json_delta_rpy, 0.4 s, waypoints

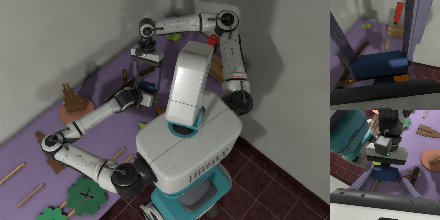R 392 -75 245, -32 26 -91, 88 44 -18, 89. L 386 -107 158, 19 -68 -71, -88 -44 18, 3. Base. Camera -269 353 1422, 38 -31 -87, -60 -80 2

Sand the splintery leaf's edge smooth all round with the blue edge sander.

{"right": {"position": {"x": 0.7, "y": -5.3, "z": -9.9}, "rotation": {"roll": -0.5, "pitch": -0.2, "yaw": 0.1}, "grip": 0.62}, "left": {"position": {"x": 0.1, "y": 0.4, "z": 2.2}, "rotation": {"roll": 0.4, "pitch": 0.1, "yaw": 0.0}, "grip": 0.00}, "base": {"forward": 0.0, "left": 0.1, "turn_left": 0.0}}
